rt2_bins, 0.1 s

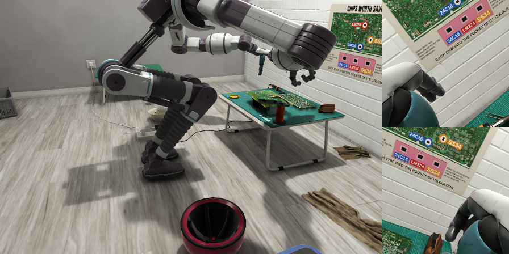R 717 -191 451, 33 12 -94, 94 -16 31, 10, tips 24 37 133, 26 79 135, 8 54 93. L 820 277 426, 30 -6 -95, -93 19 -31, 119, tips 22 14 152, 29 -129 154, 6 -130 154. Base. Camera -276 -1387 843, 28 87 -39, 95 -31 -2

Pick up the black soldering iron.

0 128 128 128 128 128 128 234 128 128 128 128 128 128 128 128 128 128 128 128 128 128 128 0 128 128 128 128 128 128 128 128 128 128 128 128
